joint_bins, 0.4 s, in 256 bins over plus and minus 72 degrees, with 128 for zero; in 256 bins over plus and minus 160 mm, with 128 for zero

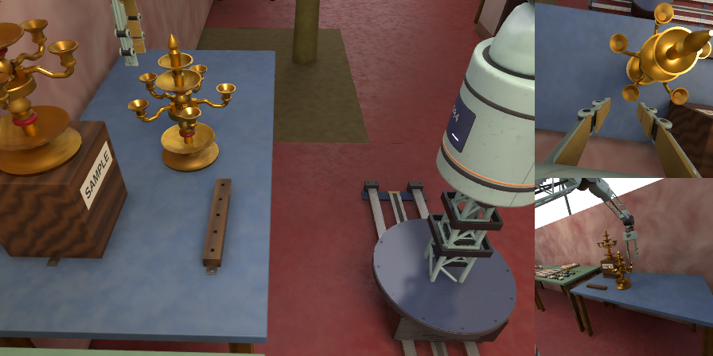R joints 8 56 67 0 57 -9, 1000 -136 292, 0 0 -100, -1 100 0, 68. Torso joints 217. Base. Camera 595 912 784, 3 -74 -67, -100 -4 0

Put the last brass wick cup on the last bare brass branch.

131 138 95 128 150 125 98 128 128 128 128
